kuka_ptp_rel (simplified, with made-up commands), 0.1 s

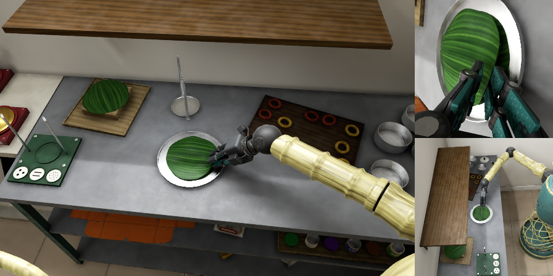R joints 91 55 81 109 -68 -43 54, 738 -107 43, 15 68 -72, -15 -70 -70, 14. Torso joints 515. Base. Camera 106 -189 958, 61 10 -78, 12 -99 -4

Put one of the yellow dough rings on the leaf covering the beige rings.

PTP_REL {A1 0.27, A2 0.61, A3 0.06, A4 0.15, A5 0.51, A6 -0.42, A7 -0.50}
